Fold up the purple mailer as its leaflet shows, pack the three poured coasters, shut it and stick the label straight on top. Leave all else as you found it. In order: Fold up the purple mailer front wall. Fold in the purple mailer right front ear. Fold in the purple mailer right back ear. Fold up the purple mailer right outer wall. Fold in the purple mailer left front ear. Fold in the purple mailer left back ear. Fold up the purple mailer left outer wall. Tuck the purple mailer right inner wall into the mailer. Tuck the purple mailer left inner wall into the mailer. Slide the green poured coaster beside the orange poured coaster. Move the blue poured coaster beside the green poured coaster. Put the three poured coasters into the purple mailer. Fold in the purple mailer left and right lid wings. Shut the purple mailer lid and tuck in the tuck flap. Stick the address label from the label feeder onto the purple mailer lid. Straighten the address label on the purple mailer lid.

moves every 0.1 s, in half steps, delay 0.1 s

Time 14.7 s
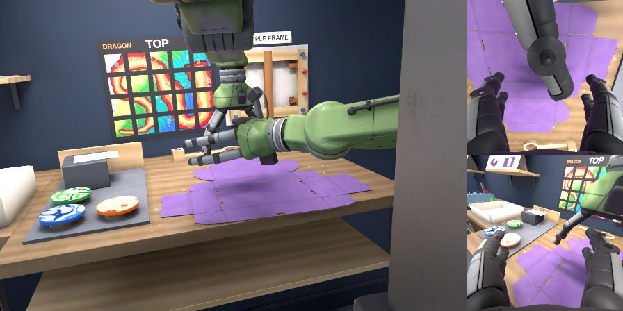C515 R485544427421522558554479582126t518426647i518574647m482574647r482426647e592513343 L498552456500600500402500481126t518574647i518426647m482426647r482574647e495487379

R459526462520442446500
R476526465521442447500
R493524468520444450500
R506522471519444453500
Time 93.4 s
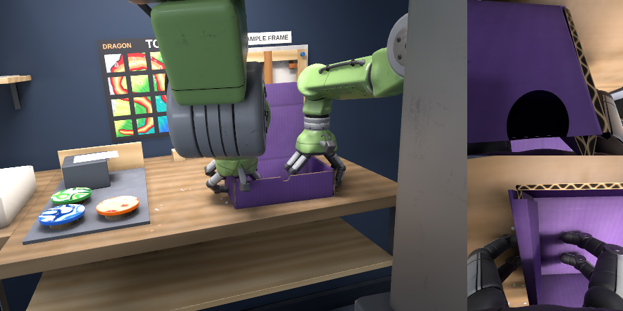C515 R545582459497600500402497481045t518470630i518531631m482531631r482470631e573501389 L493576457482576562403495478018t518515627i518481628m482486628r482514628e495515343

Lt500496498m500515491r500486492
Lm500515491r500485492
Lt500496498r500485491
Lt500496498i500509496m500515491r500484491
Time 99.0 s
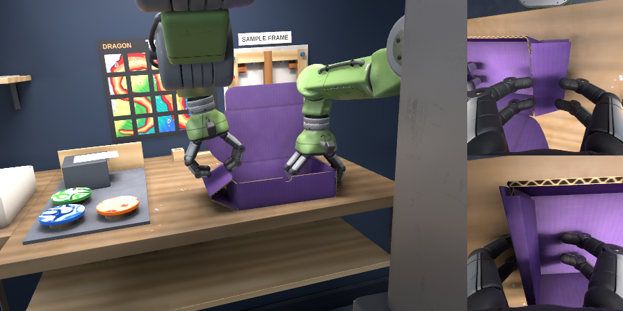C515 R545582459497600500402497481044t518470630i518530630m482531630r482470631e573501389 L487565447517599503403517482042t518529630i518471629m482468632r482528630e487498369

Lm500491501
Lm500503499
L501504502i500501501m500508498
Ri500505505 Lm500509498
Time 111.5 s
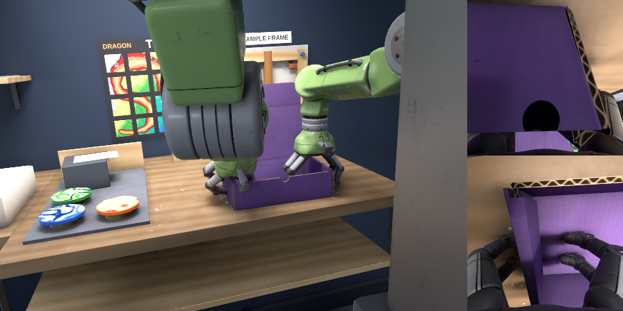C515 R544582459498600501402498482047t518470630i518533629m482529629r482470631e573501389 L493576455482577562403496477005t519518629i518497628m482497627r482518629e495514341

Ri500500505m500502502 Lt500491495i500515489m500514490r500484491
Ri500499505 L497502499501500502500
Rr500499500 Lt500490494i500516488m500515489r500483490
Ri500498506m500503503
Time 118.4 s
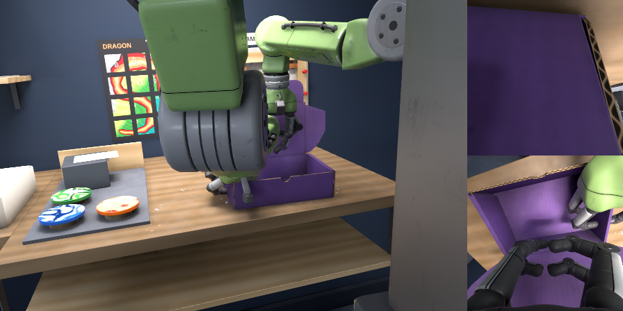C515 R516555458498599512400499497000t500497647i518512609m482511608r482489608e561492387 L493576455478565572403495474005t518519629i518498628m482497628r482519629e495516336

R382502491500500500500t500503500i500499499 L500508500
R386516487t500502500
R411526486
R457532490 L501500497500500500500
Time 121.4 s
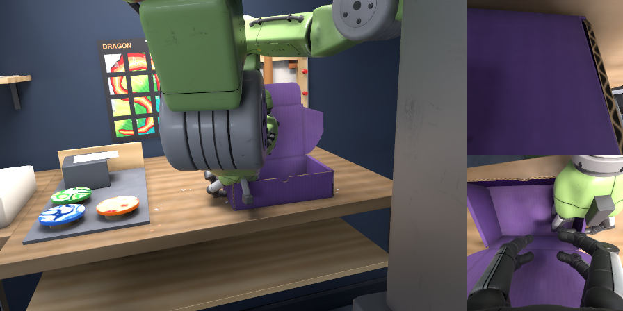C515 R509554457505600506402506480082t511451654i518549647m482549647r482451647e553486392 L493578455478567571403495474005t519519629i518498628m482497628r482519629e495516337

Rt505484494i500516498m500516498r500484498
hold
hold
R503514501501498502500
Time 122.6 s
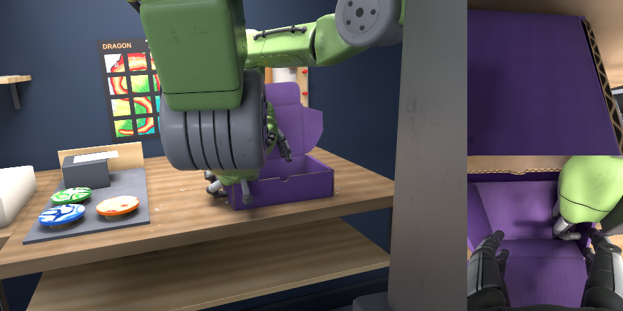C515 R510562458501600507402502479126t518426646i518577645m482575646r482426647e555489392 L493577455478567571403495474005t519519629i518498628m482498628r482519630e495516337

Ri500495503m500498501
R505528488i500494503m500497501
Ri500493504
Ri500492504m500496502 Lm500505497
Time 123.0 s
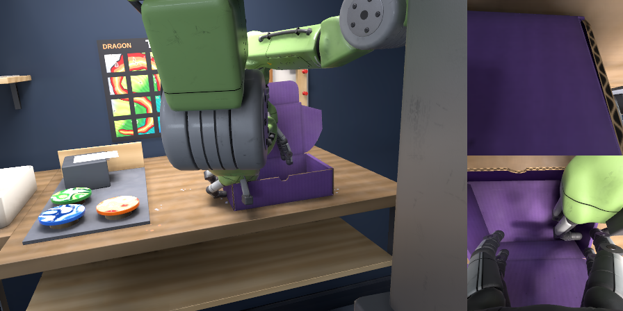C515 R510562458498600506402499479126t518426646i518579644m482576646r482426647e556490392 L492577455478567571403496475005t519519629i518498628m482498628r482519630e495516337

R507530488i500491504
R509536487i500490504m500496501
R510540484i500489504m500496501
R510544484i500489505
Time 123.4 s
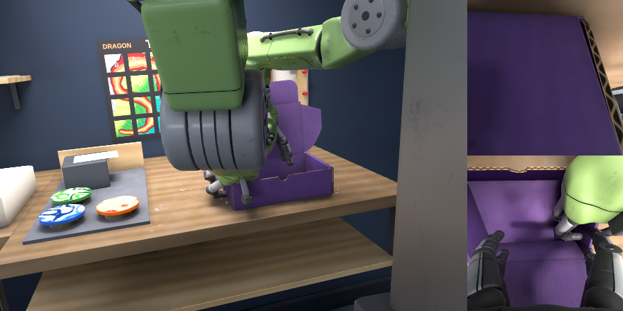C515 R511563458496600506402498479126t518426646i518578645m482576646r482426647e557490392 L492577455479567571403496475005t519519629i518498628m482498628r482519630e495516337

Ri500488505m500495502
R509542482i500486506m500494503
R507540483i500485506m500493503 Li501510492m501505497r501490496
Ri500483506m500492503
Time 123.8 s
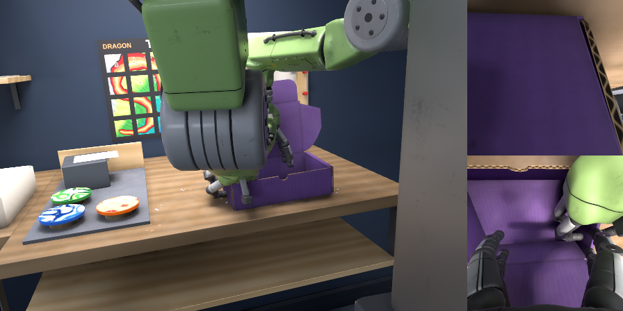C515 R511564458495600506402496479126t518426646i518579644m482577645r482426647e557491392 L492577455479567571403496475005t519519629i518498628m482498628r482520630e495516337

Ri500482507m500491503 Li501509493m501504497r501491496
Ri500482507 Lt500498499i500504497m500502499r500496498
Ri500481507m500491503 Lt500501500i500499500m500499500r500500501
Ri500480507 Lr500501500
Rm500490504 Lt500502500i500498500m500498500r500501500
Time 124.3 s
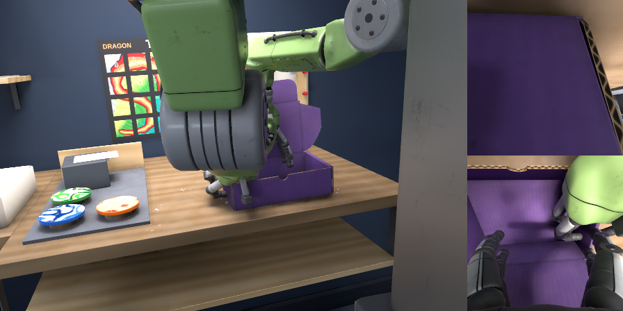C515 R511564458494600506402495479126t518426646i518578645m482576646r482426647e557491392 L492577455479567571403496475007t519520629i518497628m482498628r482521630e495516337

Ri500479508 Lt500502500i500497500m500497500r500502500
Ri500478508m500490504 Lt500504499i500495500m500496500r500503499
Ri500477508 Lt500504500i500485501m500487501r500507499
Ri500476508m500490504 Lt500501501i500480502m500485502r500506500
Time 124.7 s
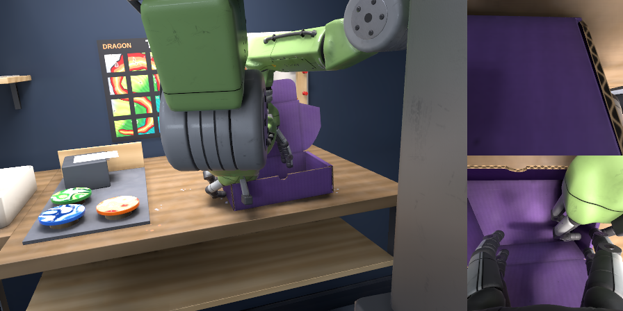C515 R510563458494600506402495479126t518426646i518578645m482575646r482426647e557491392 L493577455479567571403496475013t519523629i518494628m482494628r482523630e495516337

Rm500490504 Lt500498501i500479502m500487502r500503500
Ri500475507 L501502502t500497501i500483503r500498501
Ri500475507m500490503 Li500487503m500496501r500496501
Ri500475507 Li500491503r500495500
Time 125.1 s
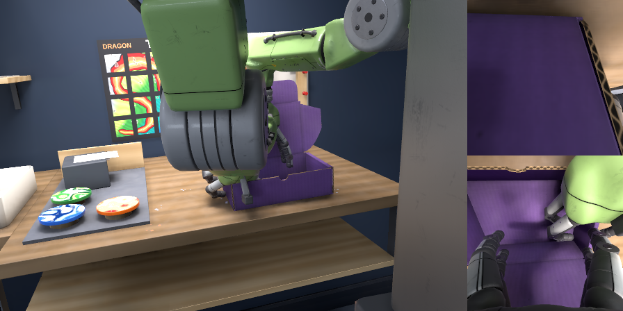C515 R510563458494600506402495480126t518426646i518576646m482574647r482426647e557491392 L493577455479567572403496475031t519522630i518475628m482481630r482527630e495516337

Ri500475506 Li500497502r500498500
Ri500475506 Li500502502r500496500
Rm500493502 Li500503502
Rm500494502 Lt499501500i500504502r500498500
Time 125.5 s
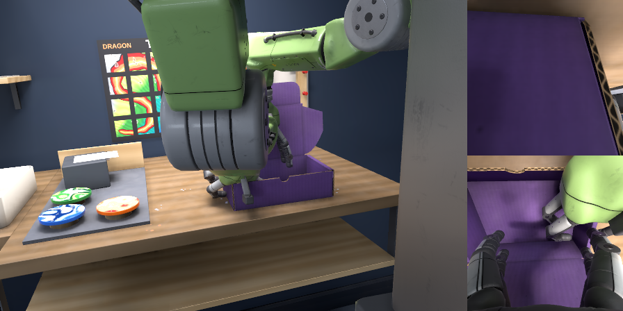C515 R510563458494600506402495480126t518426646i518574646m482571648r482426647e557491392 L493577455478567571403496475033t519522631i518474629m482479631r482523631e495516337

R510544484 Li500504501
R509548482m500495501 Lt500500499i500501500m500502499r500498499
R511552481i500475507m500496501 Lt500496498i500504498m500506497r500493497
R511556481 Lt500493497i500509496m500511495r500488495
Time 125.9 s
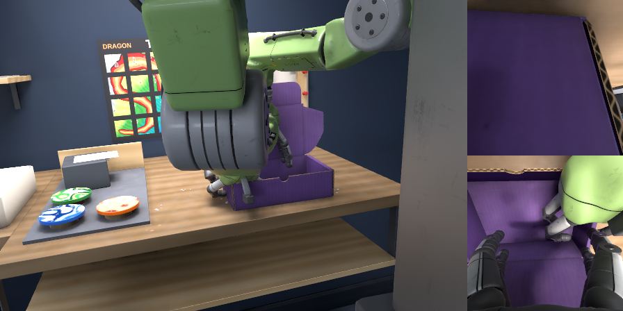C515 R510563458493600506402495480126t518426646i518574646m482571647r482426647e557491392 L493577455478566572403496475031t518523630i518476630m482480630r482522631e495516337

R513556480m500497501 Lt500492497i500511496m500512495r500486494
Lt500494498i500507498m500507497r500488495
R513554480m500496502 Lt500496499i500501501m500502500r500490496
Ri500472508m500496502 Lt500499500i500495504m500497503r500494498
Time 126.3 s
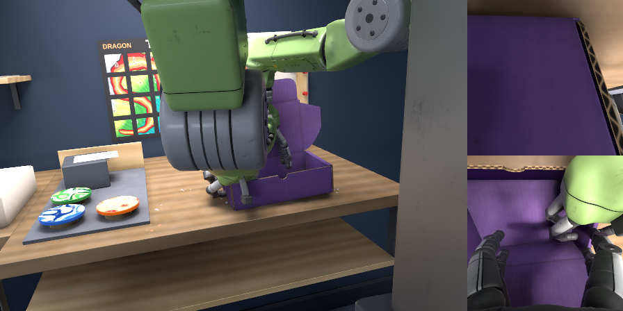C515 R510564458492600505402493480126t518426646i518576645m482573646r482426647e558491392 L492577455478567571403496474017t518518629i518485626m482491625r482519630e495516337

R513550480 Li500494504m500495503r500495498
R510540484i500471508 Lt500501500i500493504m500495503r500496498
R505528487 Li500492504m500496502r500497499
R502516490i500471508 Lt500501500i500493503m500497501
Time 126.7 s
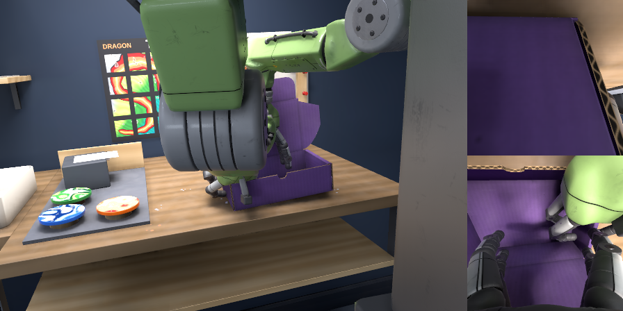C515 R510563458493600505402494480126t518426646i518575646m482573647r482426647e557490392 L492577455478567571403496475020t518519630i518483628m482486629r482520631e495516337

R499506494i500472507m500499500 Lm500497501r500497499
R498498496i500476506m500503499 Lr500498499
R497490499i500479505m500504498
R502480499i500483504 Lr500499500
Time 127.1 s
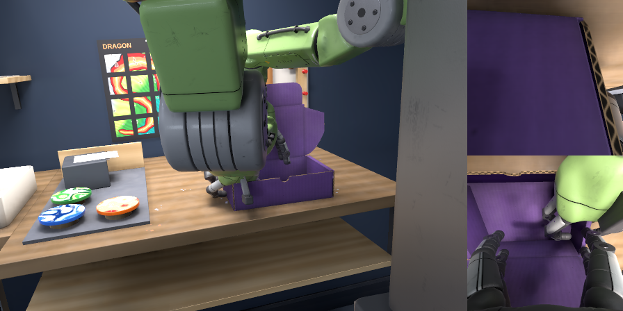C515 R508561458499600505402500479122t518426646i518564650m482571648r482426647e554488393 L492577455478567571403496474024t518520630i518480629m482483630r482519630e495517337

R505470497i500489502m500502499 Lm500499500
R504460498i500514496
R501462497i500521494
R501478497i500521494 Lr500500501
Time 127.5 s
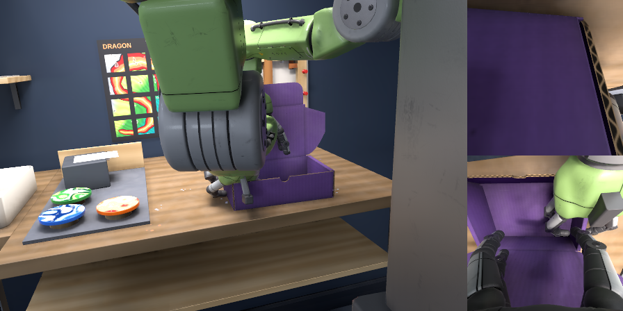C515 R509554458503600507402504479115t518426646i518557652m482574646r482426647e554486392 L493577455478567571403496474025t518520630i518479629m482483630r482519630e495516337

R501492497 Li500499501m500501500r500499500
Lt500501501i500500502m500496501r500503500
hold
R507498496t500505500i500498499m500497500r500503500 Lt500503500i500499502m500495500r500504500
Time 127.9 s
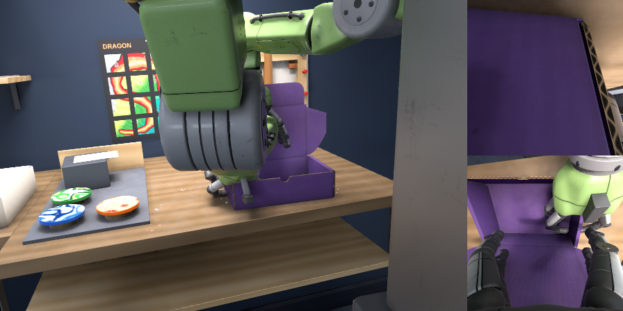C515 R509553458504600507402505479126t518426646i518573647m482574646r482426647e554485392 L493577455478567571403496474025t518520630i518479629m482481630r482520630e495516337

R539480489t500511500i500492499m500491500r500508500 Lt500508500i500491502m500491500r500508500
R576464483t500513500i500489500m500488500r500512500 Lt500509500i500487502m500490500r500509500
R596458477t500511500i500489500m500488500r500511500 Li500486502m500492500
R600462473499500503500t500507500i500488500m500489500r500511500e560526459 L502502499i500486503
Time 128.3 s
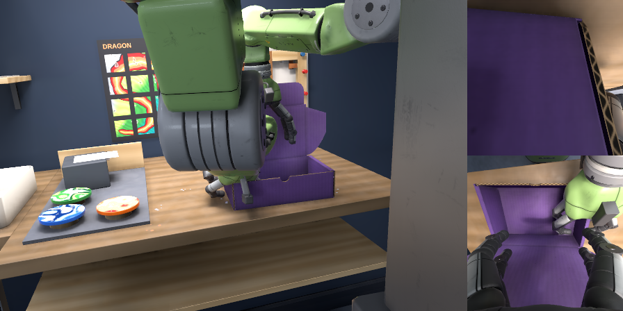C515 R519548455503600507402505479110t518438646i518564647m482564647r482436647e562489386 L492577455478567571403496474037t518528630i518475629m482472631r482528631e495516337

R603472469498502505500t500504500i500489500m500488500r500511500 L498496501494502501500i500488502
R603482465499502507500t500504500i500489500m500488500r500511500 L495484503486506498500
R602488463497502508500t500505500i500488500m500488500r500511500 L495462498477510489500i500493502
R601488461497502508500t500507500i500488500m500488500r500511500 L498440492470514479500i500503500
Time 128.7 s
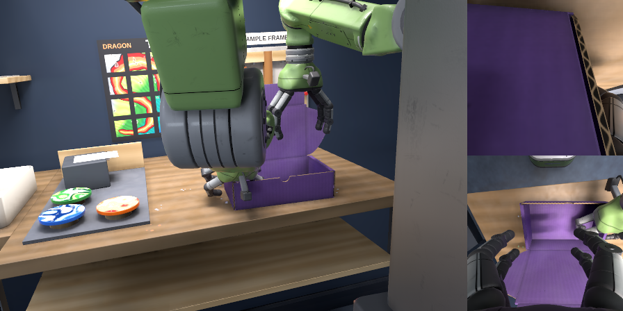C515 R540542449498600507402500480091t518445647i518551647m482550647r482449647e576494375 L492575455481572567403496477051t518530631i518463631m482470631r482530631e495515338

R603486460498502510500t500508500i500488500m500488500r500511500 L502424486464512477500i500506499
R595488462500500509500t500508500i500488500m500488500r500511500 L501414479459510480500i500507499
R561492474t500509500i500488500m500489500r500512500 L498408468457506485500
R522498491498500501500t500509500i500495500m500495500r500506500 L491408455457502490500
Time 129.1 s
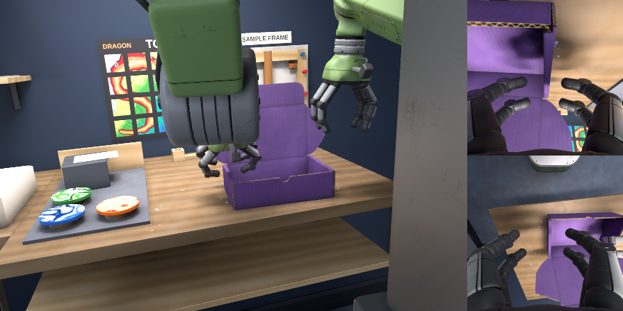C515 R560540442491599507402493481067t518454647i518537647m482536647r482461647e585496365 L492560451498588547401506485046t518530631i518468631m482469631r482530631e493508346

R502500499t500509500i500495500m500496500r500505500 L483422439459500493500
Rt500511500r500504500 L476434425462500494500
Rt500508499i500486497m500486497r500515497 L474442415463500494500
Rt500501500i500499500m500499500r500502500 L475446417466498494500
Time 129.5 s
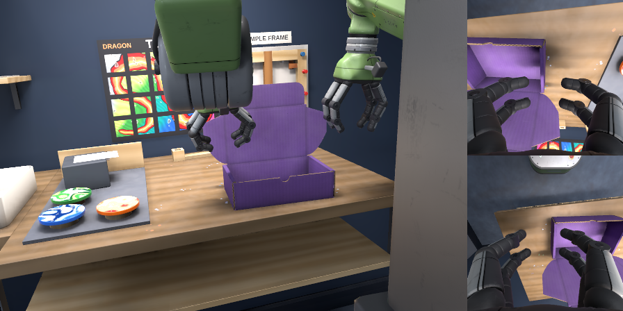C515 R561540442491599506402492481049t518466647i518531647m482531647r482468647e585496365 L489545437504598521402507484045t518530631i518469631m482469631r482530631e492500348

Rt500501500i500499500m500499500r500501500 L484464445479498497500
Rt500502501i500505501m500506501r500495501 L494486478
Rt500503500r500497500 L500500496496500500500
Ri500502500
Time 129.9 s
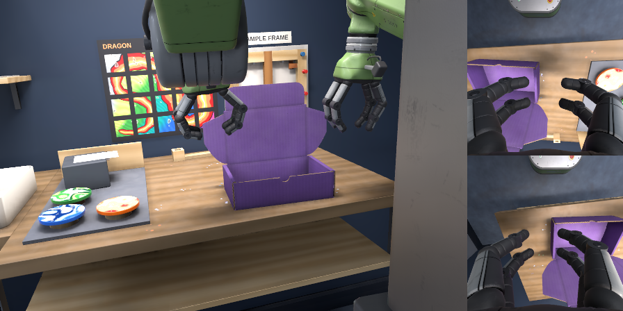C515 R561540441491599506402493481044t518469647i518529646m482529646r482471647e585496365 L487539427506599509402507482045t518530631i518469631m482469630r482530631e491496348

hold
Lt500501500
Lt500505505i500495505m500495505r500505505
Lt500515513i500482514m500482514r500519514
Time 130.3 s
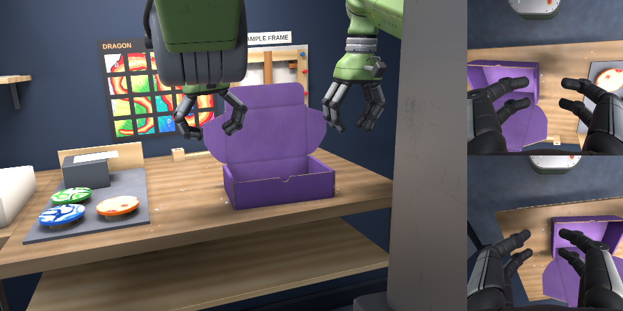C515 R561540442491599506402493481044t518470646i518530646m482530646r482470646e585496365 L487539428506600508402507482045t518530631i518469631m482469631r482530631e491496348

Lt500530516i500467516m500466516r500534516
Lt500534511i500464510m500463510r500537510
Lt500526504m500475503r500525503
Lt500516500i500488500m500488500r500512500
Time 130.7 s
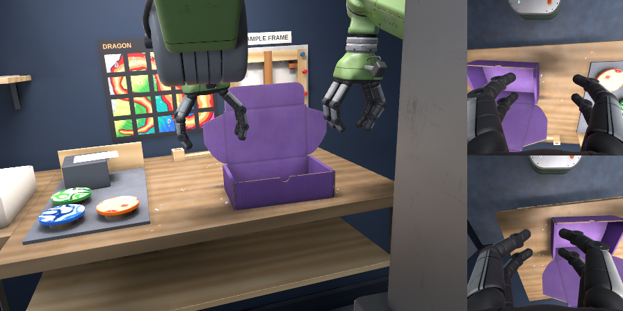C515 R561540442491599506402493481044t518470646i518530646m482530646r482470646e585496365 L487539427506600508402507482114t518563648i518433647m482433647r482567647e491496348

Lt500507499i500496500
Lr500501500
hold
hold
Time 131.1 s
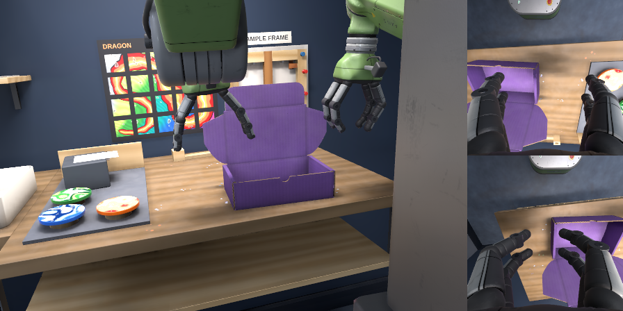C515 R561540442491599506402493481044t518470646i518530646m482530646r482470646e585496365 L487539427506600508402507482126t518574647i518426647m482426647r482574647e491496348

hold
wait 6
L502506508499500498500t500497500i500503500m500503500r500497500
L500516518498500496500t500491500i500508500m500508500r500492500
L500520522498500496500t500488500i500511500m500511500r500488500
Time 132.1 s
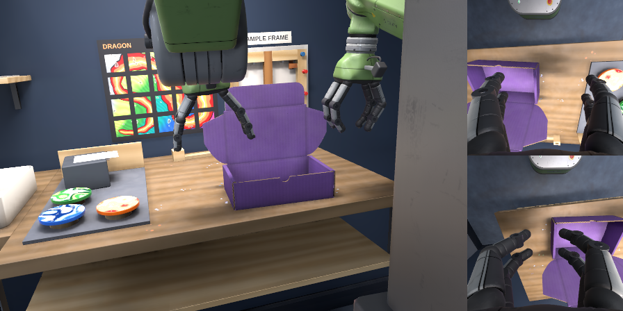C515 R561540442491599506402493481044t518470646i518530646m482530646r482470646e585496365 L487540429507600508402508482126t518572647i518428647m482428647r482572647e491496350

L500520522498500496500t500489500i500510500m500511500r500489500
L500518522500500496500t500492500i500510500m500510500r500489500
L499518521500502496500t500494500i500510500m500510500r500489500
R501498497 L501520520500502496500t500496500i500510500m500510500r500489500
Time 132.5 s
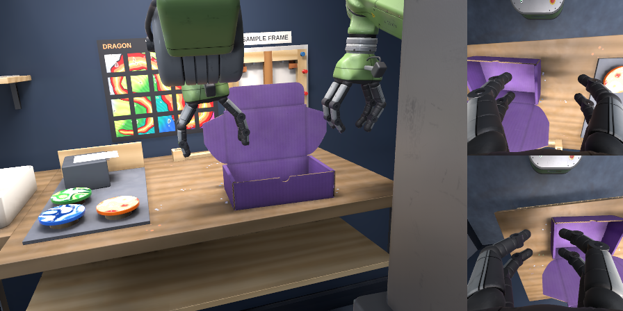C515 R561540442491599506402493481044t518470646i518530646m482530646r482470646e585496365 L487545434510599506402511482102t518559647i518441647m482441647r482558647e490496355

L501520520498500496500t500495500i500510500m500510500r500489500
L501520520498500496500t500494499i500510499m500510499r500489496
L502518521500500496500t500492500i500510496m500511495r500489492
L502520521500500496500t500492500i500511491m500511490r500488487
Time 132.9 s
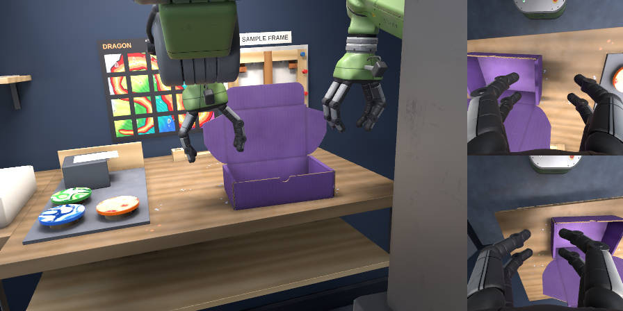C515 R561540442491599506402493481044t518470646i518530646m482530646r482470646e585496365 L487549439513599504402513483083t518552646i518453647m482453647r482544645e489497361

L501520520498500496500t500491498i500513485m500513485r500489487
L500522518498500496500t500492494i500511487m500510488r500496493
L499524516t500492491i500504493m500504493r500496496
L499526512501500497500t500491488i500502497m500502497
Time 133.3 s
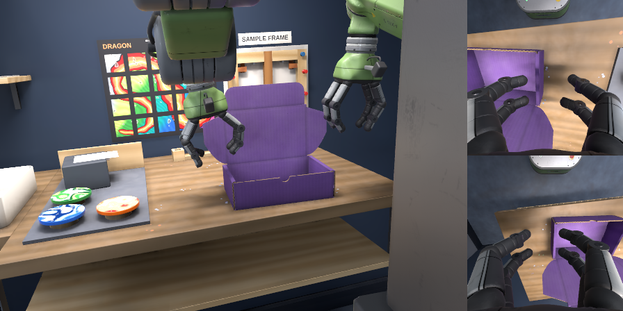C515 R561540442491599506402493481044t518470646i518530646m482530646r482470646e585496365 L487554443516599503403516483056t518541643i518469632m482469632r482532632e488497366

L500526509t500489493i500502499m500502499r500496498
L500526504t500487499i500514494m500514495r500486494
L500528500t500502501i500501500m500501500r500500499
L501530497t500502496i500498501m500498501r500503501
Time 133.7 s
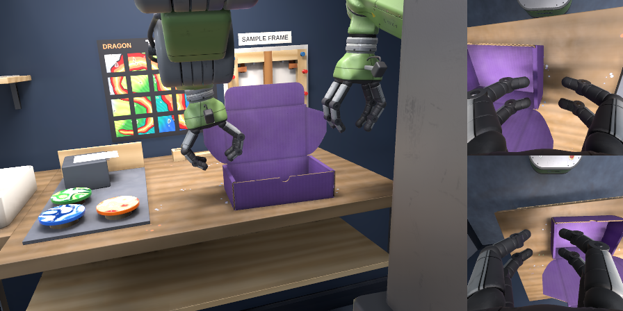C515 R561540442491599506402493481044t518470646i518530646m482530646r482470646e585496365 L487560445517599503403517483037t518528636i518475629m482475629r482524628e487498367

L501528497500500500500t500503494m500493502
L501516497t500499496
hold
L500498500
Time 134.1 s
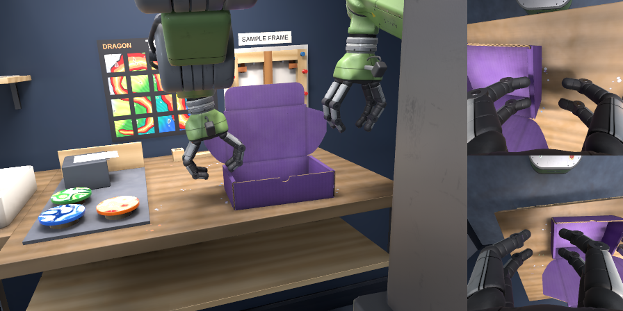C515 R561540442491599506402493481044t518470646i518530646m482530646r482470646e585496365 L487565445517599503403517483044t518531631i518470631m482470630r482530631e487499367

hold
L501500497
L501508497
L499518498
L499522498
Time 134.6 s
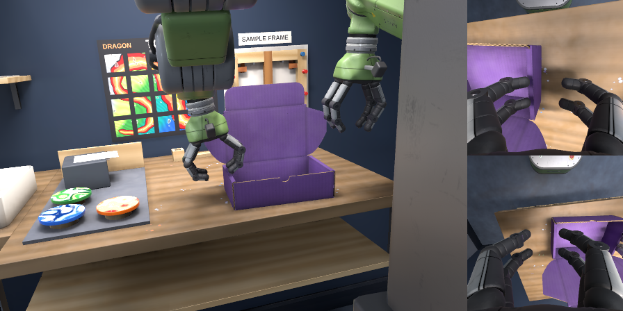C515 R561540442491599506402493481044t518470646i518530646m482530646r482470646e585496365 L487567446517599503403517483044t518531631i518470630m482470630r482530631e487499367

L499524498
L498532496i500499501
L497538495m500499503
L497538495i500498504
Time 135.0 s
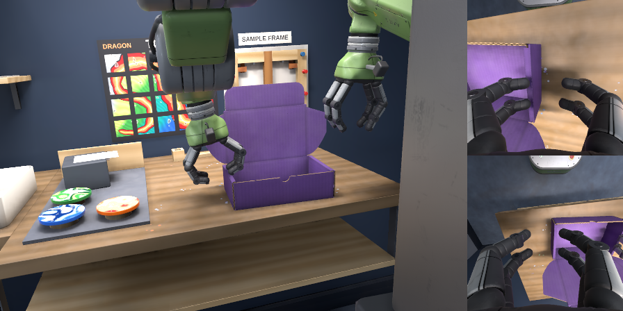C515 R561539441491599506402492481044t518470646i518530646m482530646r482470646e585496365 L487568446518598505403519484044t518531631i518470626m482470627r482530631e487500368

Li500498506m500499505
Li500498507m500499506
Li500498508m500498507
L497536495i500497508
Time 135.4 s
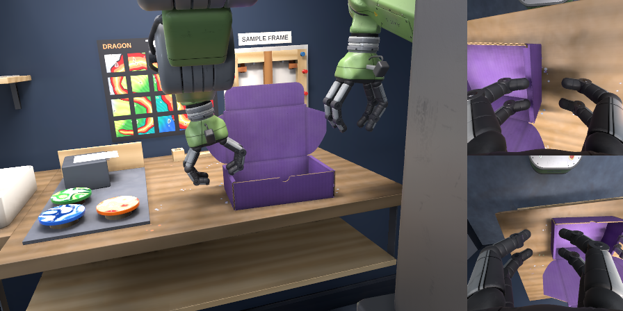C515 R561539441491599506402492481044t518470646i518530646m482530646r482470646e585496366 L487568446519598505403519484045t518531631i518470627m482470627r482530631e487500368

L497544495i500497509m500498508
L497550495
Li500497509m500498508
L497550495i500497510m500498508
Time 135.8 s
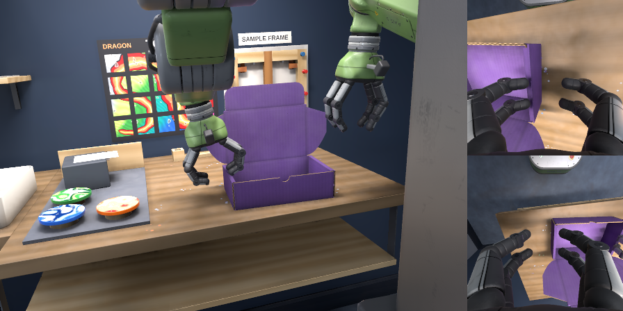C515 R561539440491599507402492481044t518470646i518530646m482530646r482470646e585496366 L487568446520598506403520484045t518531631i518469628m482469628r482530631e486500368

Lm500498508
Li500497510
L497548495m500497508
L497536495i500496510m500497508
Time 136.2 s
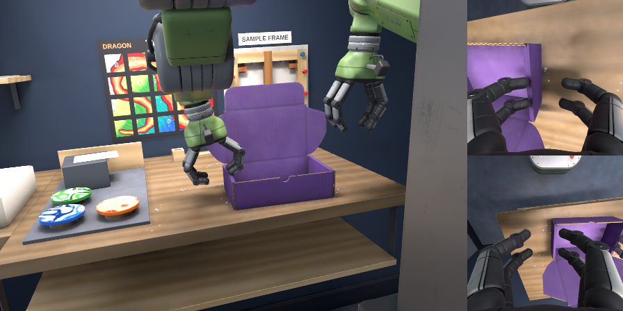C515 R561539440491599506402492481044t518470646i518530646m482530646r482470646e585496366 L487568446520598506403521485046t518531631i518469629m482469630r482530631e486500369

L500522496m500497508
L502508495
L504492494
L505456491i500497504m500498502
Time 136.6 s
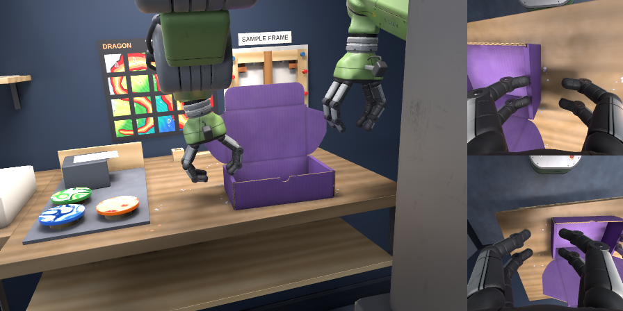C515 R561540442491599506402493481044t518470646i518530646m482530646r482470646e585496366 L486566446519598503403519483047t518531631i518468636m482468636r482530631e487499368

L505416482501498506500i500498501
L504400458504498509500i500503495m500502495
L501410430504500513500i500504493m500503494
L501420417505500515500m500502495
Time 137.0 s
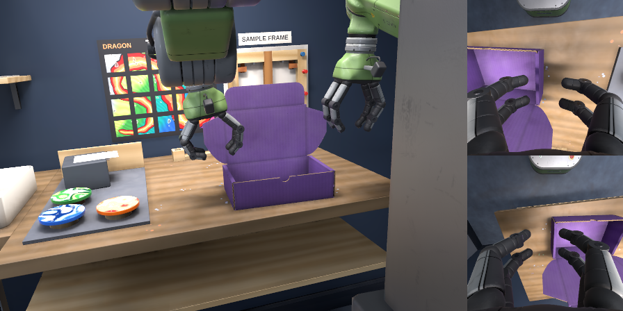C515 R561540442491599506402492481044t518470646i518530646m482530646r482470646e585496365 L487548438512599506402513483046t518531631i518469634m482469633r482530631e489496358

L500432420504498513500
L499460449502498508500e508498458
L500486482e502500490
Le500500504
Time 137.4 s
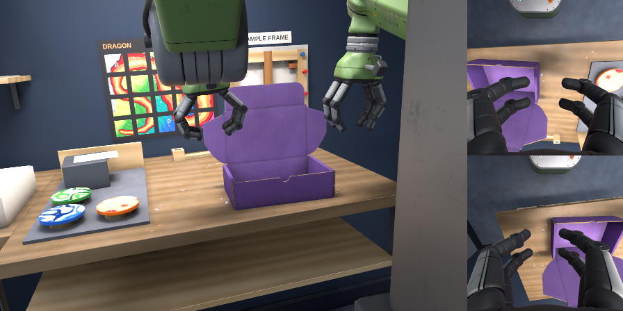C515 R561539441491599506402493481044t518470646i518530646m482530646r482470646e585496366 L487539427506599509402507482045t518531631i518470631m482469631r482530631e491496348

L500500500498502501500
hold
hold
hold
